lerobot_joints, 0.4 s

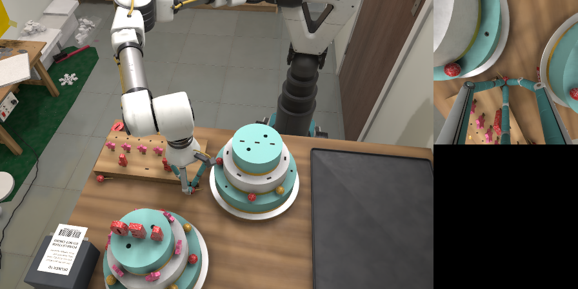R joints 106 46 -106 78 -82 82 -103, 629 -254 862, 0 0 -100, 69 -72 0, 6, tips 0 -9 200, 8 5 200, -9 4 199. Torso joints 270. Base. Camera 1039 -29 1638, -58 -20 -79, -27 96 -4
{"j1.pos": 105.9, "j2.pos": 46.3, "j3.pos": -106.3, "j4.pos": 78.1, "j5.pos": -81.6, "j6.pos": 82.4, "j7.pos": -103.4, "grip.pos": 3, "thumb_x.pos": 0.0, "thumb_y.pos": -9.2, "thumb_z.pos": 199.6, "index_x.pos": 7.9, "index_y.pos": 4.7, "index_z.pos": 199.9, "middle_x.pos": -8.5, "middle_y.pos": 4.5, "middle_z.pos": 199.4, "t1.pos": 270.4, "forward.pos": 0.0, "left.pos": 0.0, "turn_left.pos": 0.0}

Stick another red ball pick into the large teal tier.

{"j1.pos": 105.2, "j2.pos": 46.2, "j3.pos": -106.4, "j4.pos": 78.0, "j5.pos": -82.0, "j6.pos": 81.6, "j7.pos": -103.5, "grip.pos": 3, "thumb_x.pos": 0.0, "thumb_y.pos": -9.5, "thumb_z.pos": 199.8, "index_x.pos": 7.7, "index_y.pos": 4.6, "index_z.pos": 200.0, "middle_x.pos": -8.0, "middle_y.pos": 4.1, "middle_z.pos": 199.4, "t1.pos": 270.4, "forward.pos": 0.0, "left.pos": 0.0, "turn_left.pos": 0.0}
